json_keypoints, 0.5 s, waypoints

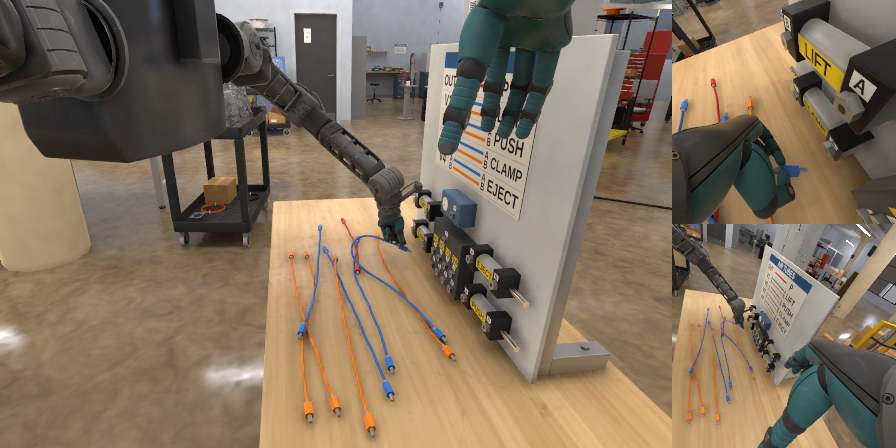R 512 -244 513, -17 7 -98, 39 92 0, 96, tips 15 -12 123, 21 106 124, 4 106 125, -13 107 122. L 410 469 52, 35 -22 -91, 33 -88 34, 2, tips 17 -35 105, 18 -59 110, 7 -45 63, -10 -43 56. Base. Camera 478 -629 575, -22 90 -38, 97 24 0
{"right": {"points": [531.6, -251.7, 631.4, 489.1, -296.9, 513.4, 534.3, -190.1, 513.2], "thumb": [15.0, -12.1, 123.1], "index": [21.1, 105.7, 124.2], "middle": [4.0, 106.3, 125.3], "ring": [-12.5, 106.7, 121.6]}, "left": {"points": [367.9, 495.1, 160.7, 414.0, 459.0, 55.4, 406.8, 478.2, 47.9], "thumb": [17.4, -35.4, 105.2], "index": [17.9, -59.2, 109.7], "middle": [6.7, -45.2, 62.6], "ring": [-10.1, -43.3, 55.9]}, "base": [0.0, 0.0, 0.000]}

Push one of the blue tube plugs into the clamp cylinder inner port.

{"right": {"points": [531.7, -251.5, 631.3, 489.2, -296.7, 513.3, 534.4, -189.9, 513.1], "thumb": [14.9, -12.0, 123.1]}, "left": {"points": [373.2, 497.2, 157.7, 419.4, 462.3, 52.1, 412.8, 479.9, 45.3], "thumb": [19.3, -45.4, 101.3], "index": [20.9, -46.2, 101.8], "middle": [6.7, -45.2, 61.6], "ring": [-10.1, -43.3, 54.9]}}
